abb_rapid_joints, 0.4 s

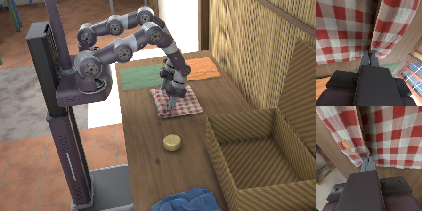R joints -15 80 -19 91 1 49 -75, 436 -90 39, -36 -8 -93, 93 -4 -36, 2. L joints -8 76 -10 88 0 49 -83, 438 134 36, -37 6 -93, -93 1 38, 9. Torso joints 775. Base. Camera 181 -1540 1011, 11 83 -54, 98 -18 -8
T_ROB_R: MoveAbsJ [-14.5,79.9,-18.7,91.4,0.6,48.9,-74.8], vmax, fine, tool0;
T_ROB_R: g_MoveTo 2.2;
T_ROB_L: MoveAbsJ [-8.5,75.6,-10.0,87.9,-0.3,48.6,-82.6], vmax, fine, tool0;
T_ROB_L: g_MoveTo 8.6;
Set_torso [775.1];
Set_base [0.0,0.0,0.0];

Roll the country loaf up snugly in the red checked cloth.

T_ROB_R: MoveAbsJ [-14.5,80.3,-18.7,90.8,0.5,49.0,-75.0], vmax, fine, tool0;
T_ROB_R: g_MoveTo 1.0;
T_ROB_L: MoveAbsJ [-8.4,76.0,-10.0,87.4,-0.3,48.7,-82.7], vmax, fine, tool0;
T_ROB_L: g_MoveTo 4.4;
Set_base [0.1,-0.2,0.0];
